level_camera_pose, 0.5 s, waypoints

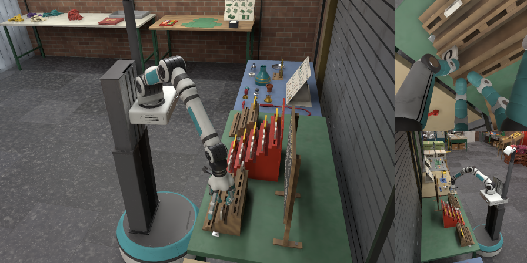R 68 985 1001, 12 99 -2, 97 -12 -23, 20, tips 0 -18 147, 112 -37 129, 10 15 146, -10 15 146, -113 -37 129. Base. Camera 1144, -2 54 84, 100 5 0
R517746500512599498597488477020t500500500i500500500m500500500r500500500l500500500 B500500500

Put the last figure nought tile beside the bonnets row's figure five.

R514756496510599498597489477020l500501500
